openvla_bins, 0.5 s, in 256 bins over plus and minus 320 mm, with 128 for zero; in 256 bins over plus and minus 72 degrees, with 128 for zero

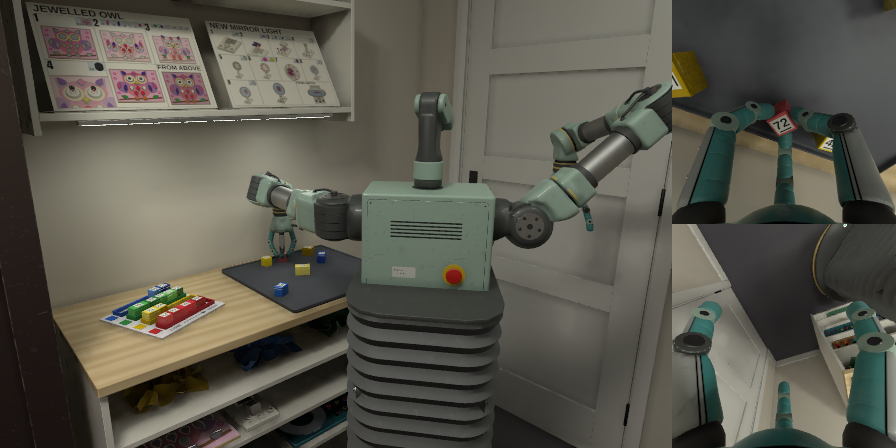R 626 4 1344, 1 97 25, -98 -4 19, 142, tips 0 -82 147, 71 41 147, -71 41 147. L -198 111 1773, 1 97 25, 10 25 -96, 24, tips 0 16 146, 20 -10 146, -20 -10 146. Base. Camera 584, -1 -97 -25

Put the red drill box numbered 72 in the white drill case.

128 128 128 128 128 128 255 128 128 128 128 128 128 128 128 128 122 110 111 128 157 136 16 128 128 128 128 128 128 128 128 128 128 128 128
